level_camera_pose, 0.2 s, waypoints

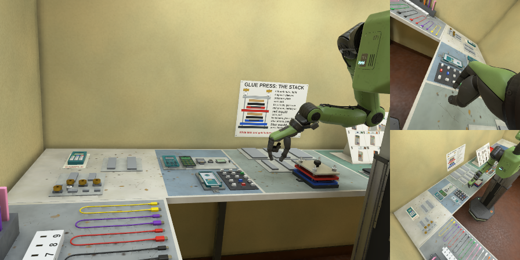R 357 359 1128, -2 100 0, -100 -2 6, 11, tips 15 28 124, 15 65 125, 6 43 74, -10 40 66. Base. Camera 478, 2 23 97, 100 -7 0
R589590532498600500400498506011t500500500i500500500m500500500r500500500 B500500500

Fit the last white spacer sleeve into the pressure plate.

Rt500500501 B559501516
